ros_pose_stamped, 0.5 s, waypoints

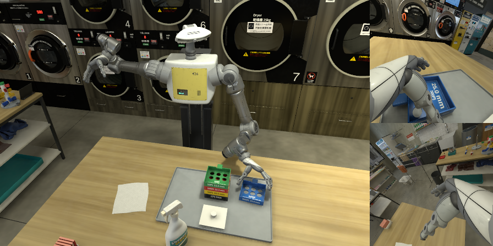R 298 -522 1273, 79 23 -58, 11 -97 -23, 104, tips 9 -10 133, 25 112 135, 7 113 135, -11 113 131. L 600 409 847, 72 -6 -69, -15 -99 -7, 104, tips 7 25 126, 25 -127 126, 7 -128 126, -11 -128 122. Base. Camera 1604 310 1876, -82 -19 -55, -20 98 -4
right_pose: {position: {x: 0.2984, y: -0.5223, z: 1.2731}, orientation: {x: -0.888, y: 0.002, z: -0.442, w: 0.128}}
right_gripper: {position: 0.1037}
right_thumb: {thumb_x: 0.0088, thumb_y: -0.0100, thumb_z: 0.1331}
right_index: {index_x: 0.0249, index_y: 0.1122, index_z: 0.1349}
right_middle: {middle_x: 0.0065, middle_y: 0.1127, middle_z: 0.1353}
right_ring: {ring_x: -0.0114, ring_y: 0.1131, ring_z: 0.1313}
left_pose: {position: {x: 0.5997, y: 0.4086, z: 0.8473}, orientation: {x: -0.915, y: 0.082, z: -0.394, w: 0.003}}
left_gripper: {position: 0.1037}
left_thumb: {thumb_x: 0.0069, thumb_y: 0.0254, thumb_z: 0.1258}
left_index: {index_x: 0.0251, index_y: -0.1271, index_z: 0.1256}
left_middle: {middle_x: 0.0065, middle_y: -0.1280, middle_z: 0.1260}
left_ring: {ring_x: -0.0113, ring_y: -0.1282, ring_z: 0.1215}
base: {forward: 0.0000, left: 0.0000, turn_left: 0.000}

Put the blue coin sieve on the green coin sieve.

right_pose: {position: {x: 0.2984, y: -0.5223, z: 1.2731}, orientation: {x: -0.888, y: 0.001, z: -0.443, w: 0.127}}
left_pose: {position: {x: 0.5986, y: 0.4085, z: 0.8158}, orientation: {x: -0.915, y: 0.082, z: -0.394, w: 0.003}}
left_thumb: {thumb_x: 0.0066, thumb_y: 0.0257, thumb_z: 0.1264}
left_index: {index_x: 0.0250, index_y: -0.1270, index_z: 0.1258}
left_middle: {middle_x: 0.0065, middle_y: -0.1278, middle_z: 0.1260}
left_ring: {ring_x: -0.0114, ring_y: -0.1280, ring_z: 0.1214}
base: {forward: 0.0000, left: 0.0001, turn_left: 0.000}
